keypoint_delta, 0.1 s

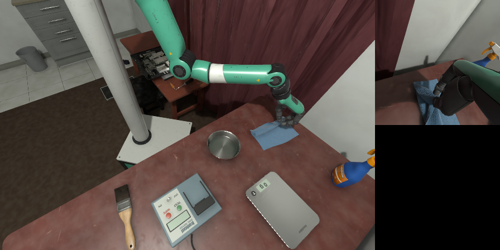R 454 623 484, 0 100 0, 91 0 -41, 0, tips 22 50 151, 29 69 154, 6 68 153. Camera 989, 0 81 59, 100 0 0

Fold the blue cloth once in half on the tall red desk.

R506499494499500496501500502t501505498i500495498m500500500
